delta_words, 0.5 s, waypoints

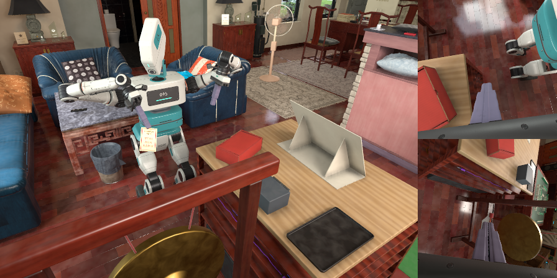R -292 622 1113, 49 69 -54, 33 -72 -61, 0. L 24 620 1384, -27 95 -15, -48 0 88, 0. Base. Camera 1680, 0 53 85, 100 0 0

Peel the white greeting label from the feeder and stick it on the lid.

R right 81 up 1 away 8 tipaway 2 ccw 9 tipright 3 close 1 L right 65 down 25 near 34 tipnear 5 ccw 16 tipleft 4 open 1 B500500500
